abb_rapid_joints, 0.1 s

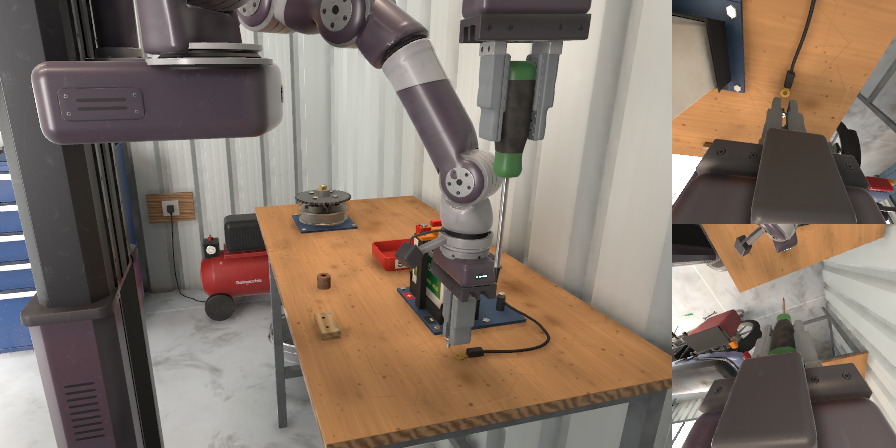R joints 30 -1 41 106 0 34 -112, 327 -343 345, 0 0 -100, 99 -15 0, 30. L joints -52 94 -6 57 0 35 51, 367 -204 43, -1 1 -100, -2 -100 -1, 10. Torso joints 890. Base. Camera 63 -733 395, 23 92 -31, 97 -24 -1
T_ROB_R: MoveAbsJ [30.0,-1.5,40.6,106.3,0.1,34.5,-111.6], vmax, fine, tool0;
T_ROB_R: g_MoveTo 29.8;
T_ROB_L: MoveAbsJ [-52.0,94.2,-5.9,57.5,0.0,34.8,51.2], vmax, fine, tool0;
T_ROB_L: g_MoveTo 10.3;
Set_torso [889.8];
Set_base [0.0,0.0,0.0];

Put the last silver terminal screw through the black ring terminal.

T_ROB_R: MoveAbsJ [30.1,-1.5,40.6,106.3,0.2,34.5,-111.7], vmax, fine, tool0;
T_ROB_R: g_MoveTo 0.0;
T_ROB_L: MoveAbsJ [-50.3,98.5,-7.6,50.7,-0.2,38.5,49.5], vmax, fine, tool0;
T_ROB_L: g_MoveTo 9.1;
Set_base [-0.1,0.2,0.0];
